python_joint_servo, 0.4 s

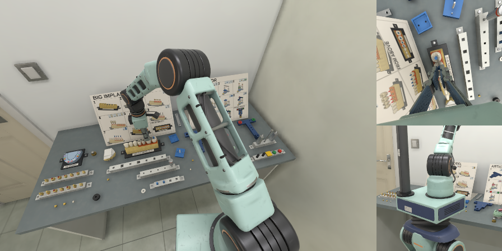R joints -25 52 18 82 -19 49 -55, 501 347 100, 1 0 -100, -97 -23 -1, 7. Torso joints 407. Base. Camera -2 133 742, 67 -2 -74, -3 -100 0
arm.servo_j([-0.430, 0.899, 0.322, 1.425, -0.336, 0.862, -0.952])
arm.gripper.move(0.007)
torso.move(0.407)
base.move(0.000, 0.000, 0.000)

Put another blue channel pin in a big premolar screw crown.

arm.servo_j([-0.427, 0.901, 0.325, 1.419, -0.332, 0.870, -0.958])
arm.gripper.move(0.018)
